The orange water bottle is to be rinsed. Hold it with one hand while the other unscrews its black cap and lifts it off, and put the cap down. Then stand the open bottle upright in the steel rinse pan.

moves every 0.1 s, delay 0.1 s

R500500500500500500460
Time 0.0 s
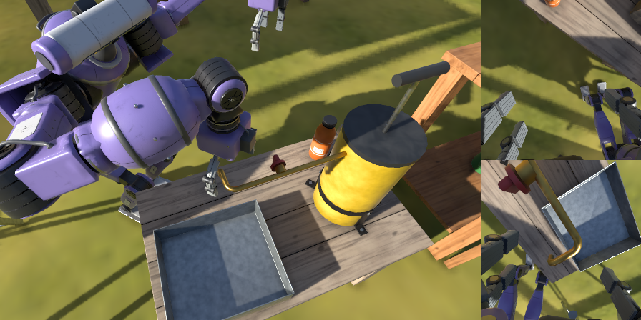C554 R492635340500600500459500409128e416590306 L518621455500600500459500409128e486598523

R501499501500506500460 L503504496499500498500
R501498504500516500460 L508511489498500496500
R502498507500526500500 L513520482497499493500
R503497509500535500460 L517526476495499490500
R503496511500541500460e504490507 L519530474494499488500
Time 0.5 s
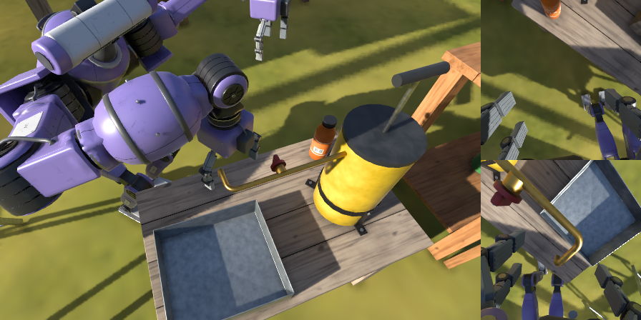C554 R493634343500600500427500431097e418589307 L524629447510599496459500409128e487600522

R503496512500543500471e504488508 L519531474494498487500
R503495512500545500500e507497505 L519531475494498486500
R503495512500546500500e508501504 L519531476494499486500
R503496512500545500500e506495506 L519531478494499486500
R503496512500545500500e504493506 L518530481494499486500
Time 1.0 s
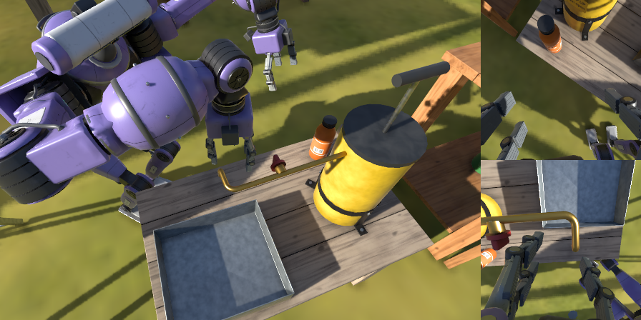C554 R494632349500600500400500502068e421587310 L533645435532594487462501408128e489603522

R503495512500545500500e507500504 L517530483493499486500
R503496512500545500500e506500504 L516530484493499486500
R503497512501546500500e504494506 L516530486494498487500
R503495512500546499500e506498505 L515529489494498486500
R503495512500545500500 L514528491495499486500
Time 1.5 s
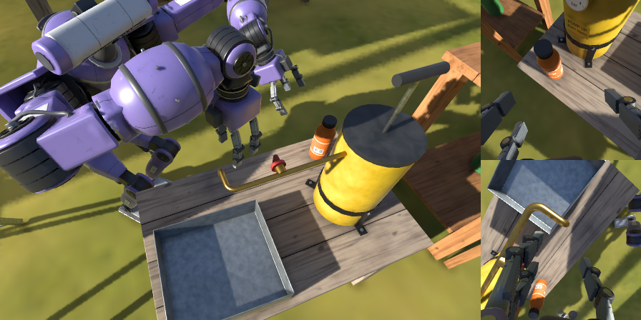C554 R496629356500600500445500583068e425584314 L543663426558579479465500406128e491610521

R503497512500545500500 L514528492495499486500
R504496512500546500500e506496507 L513528494494499486500
R503495512500546500500e507499506 L512527497494499486500
R503495512500545500500 L511528499495499486500
R503496512500545500500e506496507 L511527500495499486500
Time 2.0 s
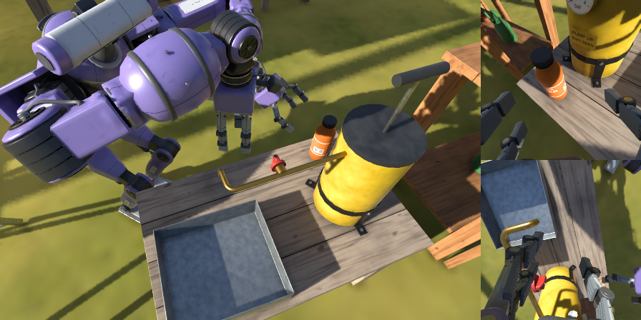C554 R498627362500600500521500598068e428583317 L550677423574561473466500406128e493617520

R503496512500545500500e507499506 L511527503495498486500
R503496512500545500500 L510526504495498486500
R504496510500543500500 L508524505495499487500e504521494
R503496510500538499500e506500505 L507521507496499489500
R501497508500531500500 L505517506497499491500
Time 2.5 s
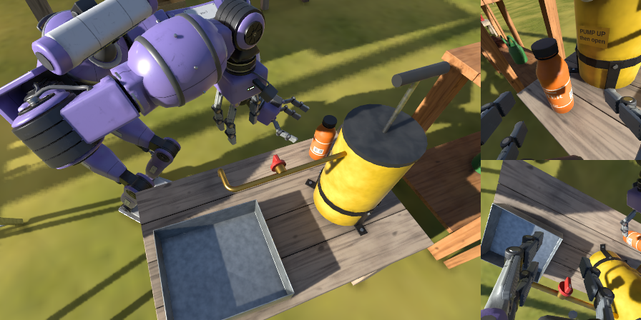C554 R499625369500600500587500549068e431580321 L555691425588538471469500405128e496629518

R501499505500523500500 L504513505498499493500
R501499503500513500500 L502507503
R500499502 L501502502500500498500
hold
hold
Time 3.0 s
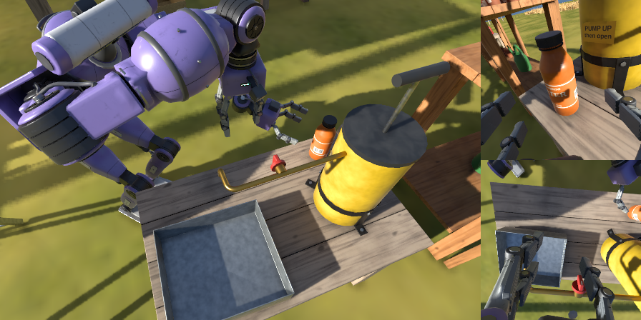C554 R500624371500600500598500522068e433580323 L557696427591529471469500405128e496635517

L501500499500500500478
L508502497
L518505494
L527507491
L531507490
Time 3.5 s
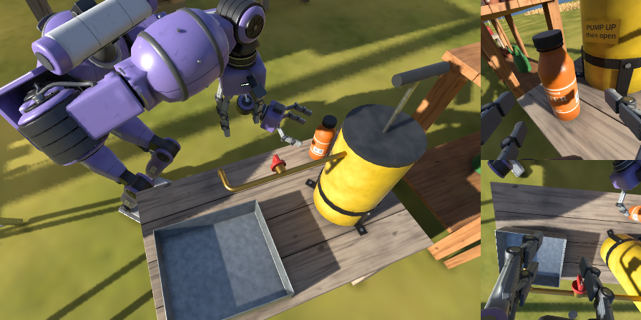C554 R500624371500600500597500522068e433580323 L564698424591529471469500405123e498637514

L531506490e508504484
L529505491
L524503492
L519503494500500501500
L515502496
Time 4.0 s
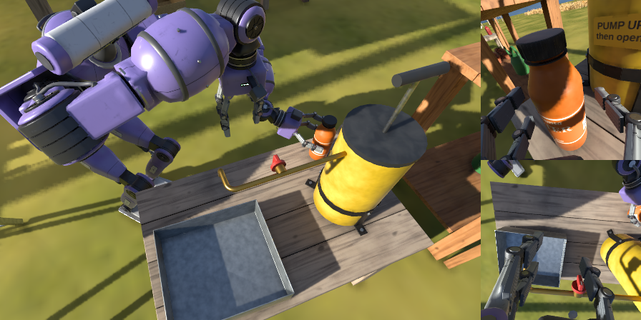C554 R500624371500600500597500523068e433580323 L579701419591529471469500405106e501640507

L510501497
L505501498
hold
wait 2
L500500501500500500460
L500500501500500500460
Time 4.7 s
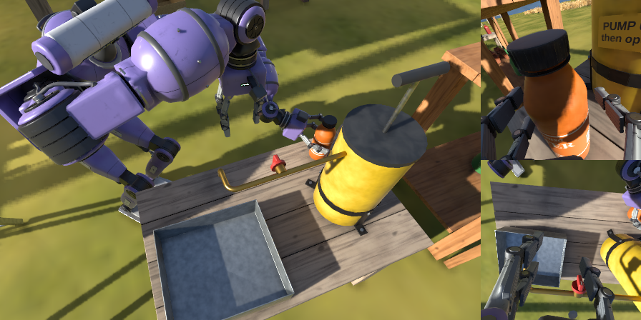C554 R500624371500600500597500523068e433580323 L582701418591530471469500405106e502641505

L500500500500500500460
L500500500500500500460
L500500500500500500465
hold
hold
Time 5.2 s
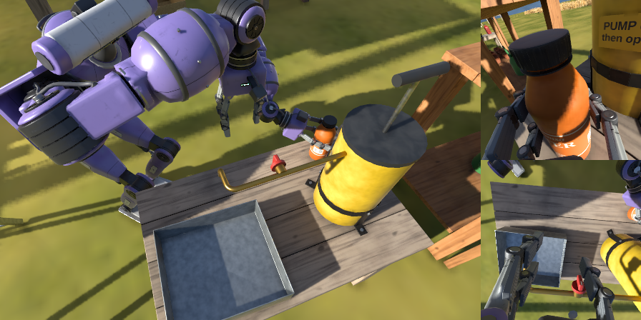C554 R500624371500600500597500523068e433580323 L582701419591530471469500405068e502641506

hold
hold
hold
R505500504500503500500 L499497499
R511500508500506500500 L496494498500501500500
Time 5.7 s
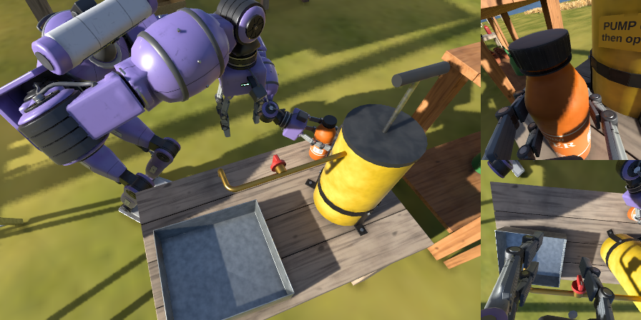C554 R500624371500600500598500522068e434580324 L582701419591530471469500405068e502641506

R517502513500508500500 L491491495500503500500
R520505516500510499500 L485490492500505500500e499491504
R523511518500511499500 L474490486500506500500e499492504
R525517519500512500500 L465492482500506500500e499497503
R525522519500512500500 L461495479500506500500
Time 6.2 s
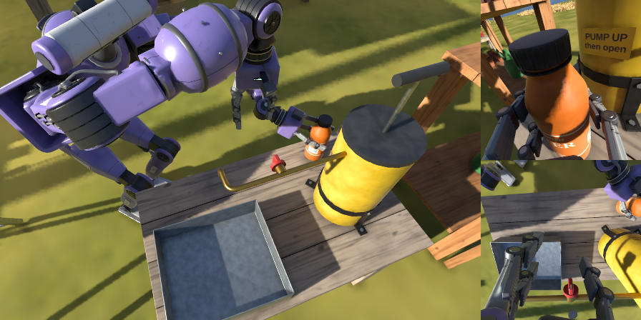C554 R509627378500600500600500506068e441580331 L574697415589530465463500407068e501637508

R523525518500511499500 L459496478499506500500
R520526516500510499500 L457497477499506500500e502504494
R519528514500509499500 L458498478500505499500e504504490
R518530514500509499500 L460499478500505499500
R516530513500508500500 L460500479500505500500
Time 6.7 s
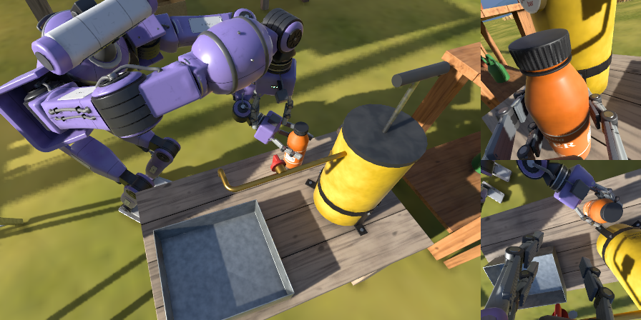C554 R523642389500600500599500484068e454587343 L549695402584529455453500412068e502640504

R514527510500507500500 L465499482500504500500
R512524509500505499500 L472499484500503500500e504507487
R508518507500504499500 L479500488500502500500
R506513505500503499500 L485500492500502500500
R503506502 L492500496
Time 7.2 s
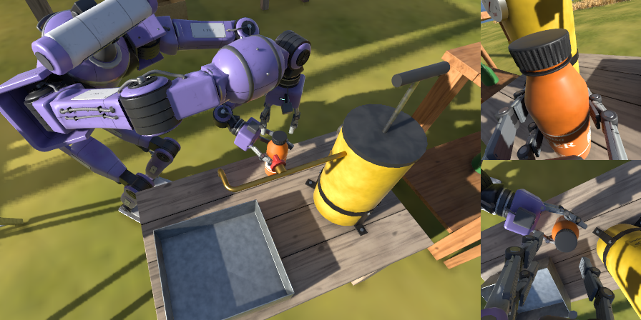C554 R529655394500600500596500473068e459593349 L533695393581529450447500415068e504645499

hold
hold
R500500500
R500502500
R499509499
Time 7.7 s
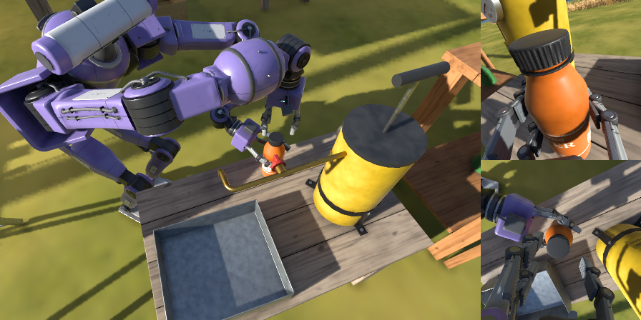C554 R530656394500600500596500472068e459594348 L531695393581529449447500415068e504645499

R499517499
R499520499
R499519500
R499515500
R500510500
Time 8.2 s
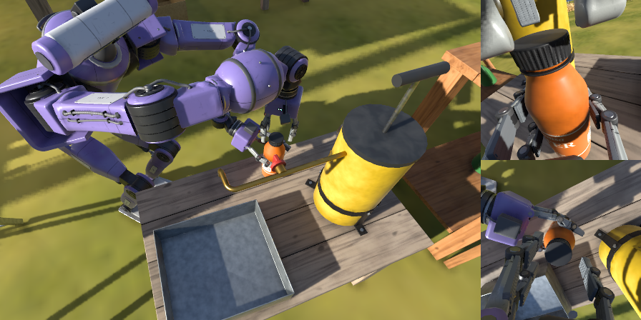C554 R529666394500600500596500472068e460598347 L532695393581529449447500415068e504645499

R500505500
hold
hold
R500500500500500500460
R500500500500500500460
R500500500500500500460
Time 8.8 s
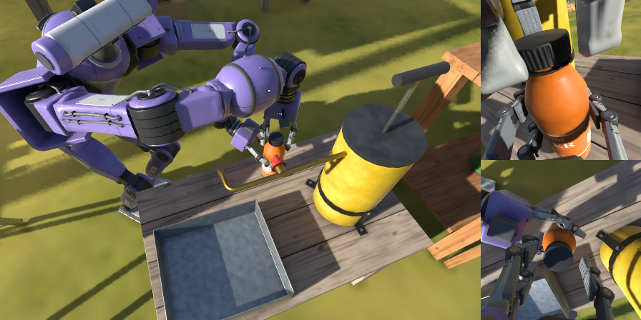C554 R529668394500600500596500472068e460598347 L532695393581529449447500415068e504645499

R500500500500500500460
hold
hold
hold
hold
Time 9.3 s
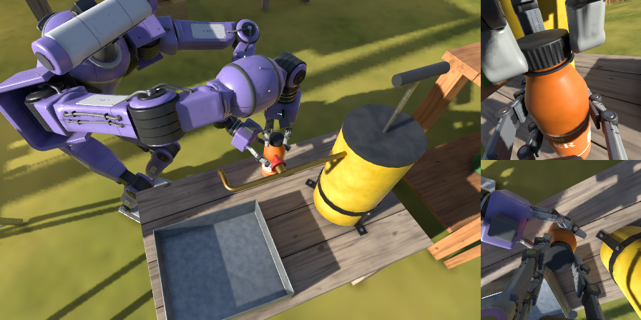C554 R529668394500600500596500472040e460598347 L532695393581529449446500416068e504645499

hold
hold
R500500500500491500500
R500500500500480500500
R500500500500466500500
R500499501500455500500
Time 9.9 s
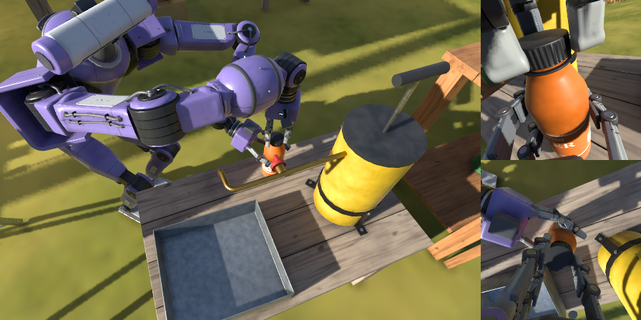C554 R529668394500600500599500490040e460600346 L532695393583530452450500413068e504646497

R499499502500450500500e501504499
R499500502500449500500
R499500502500450500500
R499500501500450500500
R498500501500450500500
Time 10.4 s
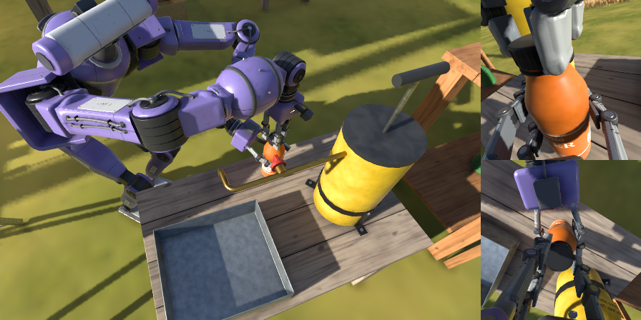C554 R529667395500600500567500574040e461603345 L531695393581529449447500415068e504645499

R498500500500450501500
R498500500500450501500e500502499
R498500499500451501500
R498499499500451500500
R498500499500450500500
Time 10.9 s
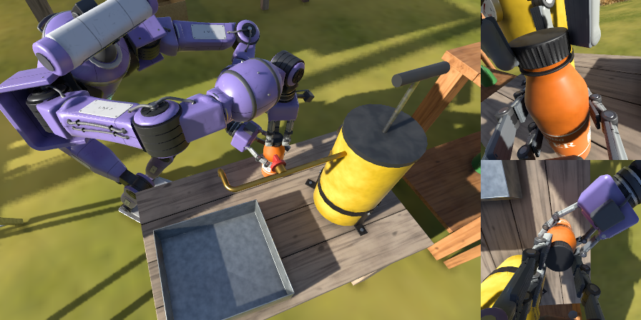C554 R528667395501600500477500597040e461605344 L531695392581529449447501415068e504645499

R498500498499450501500
R499500498499450501500
R499500498499450500500
R499500498500451500500
R499500497499451500500e500502499
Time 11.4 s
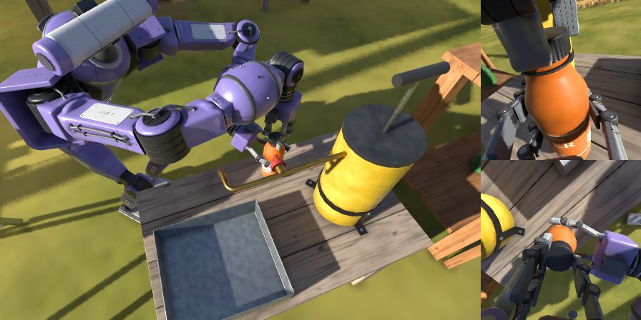C554 R528667395500600500411500545040e461608343 L531695392581529449447501415068e504645498

R500500497499450500500
R500500497499450500500
R501501497499451500500
R501500497499451500500 L500500501
R501499498499450500500e500499501
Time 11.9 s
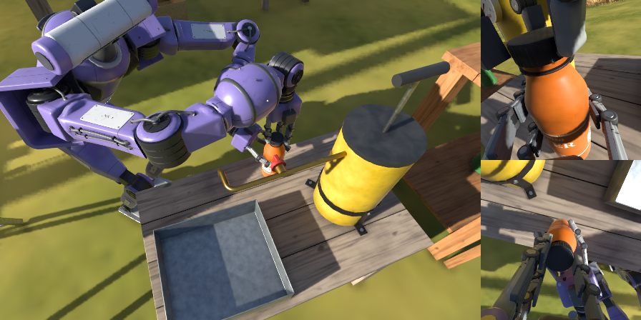C554 R528667394500600501416500445040e461611342 L532695392581530449447501415068e504645498

R502498498499450500500
R502498498499451500500
R502498499500452500500
R502498499500454500500
R502497499500465499500
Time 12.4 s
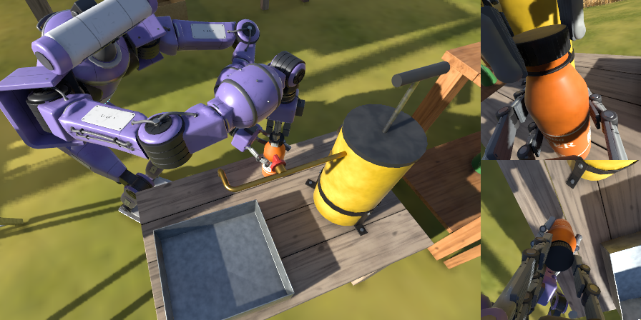C554 R528666393500600500486500401040e461612342 L532695392581530449447500415068e504645499

R501496499500479499500
R500497499500490500500
R500499500
hold
hold
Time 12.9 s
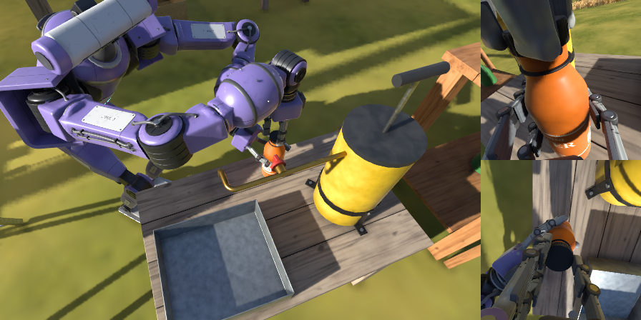C554 R529665393500600501524501403040e462612343 L532695392581530449447500415068e504645499

R500491500
R500484500 L498499499
R501482501 L490498493
R502486502 L480496486
R503491503 L469493480500499500500e506512471
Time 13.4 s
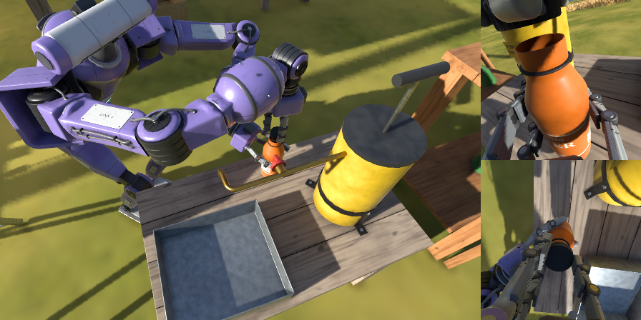C554 R529660393500600500524500403040e461609344 L530695391581529449447500415068e504646497

R503496503 L462491476e507514461
R503499504 L459489473500499500500e505517456
R504502504 L458488474e501519454
R505503505 L458485475500499500500e499517449
R506506506 L457484475500498500500e496516446
